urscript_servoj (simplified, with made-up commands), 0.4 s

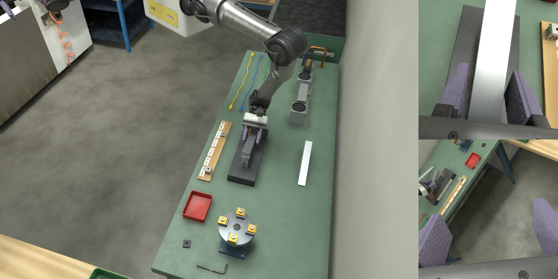R joints 82 17 -43 79 -83 86 -8, 593 -12 600, 5 79 -61, 94 -25 -25, 94. L joints -16 92 -82 116 -54 -76 -18, 116 572 97, 71 41 -57, 49 -87 0, 44. Torso joints 523. Base. Camera 849 1121 1026, -47 -51 -72, -73 68 -1
right: servoj([1.4398, 0.2980, -0.7426, 1.3755, -1.4405, 1.4994, -0.1354])
right: rq_move(0)
left: servoj([-0.2860, 1.5983, -1.4341, 2.0316, -0.9510, -1.3253, -0.3126])
left: rq_move(136)
set_torso([0.523])
set_base([0.000, 0.000, 0.0000])

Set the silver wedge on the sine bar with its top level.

left: servoj([-0.2934, 1.6406, -1.4405, 2.0729, -0.9544, -1.3380, -0.3030])
set_base([0.000, 0.000, 0.0001])
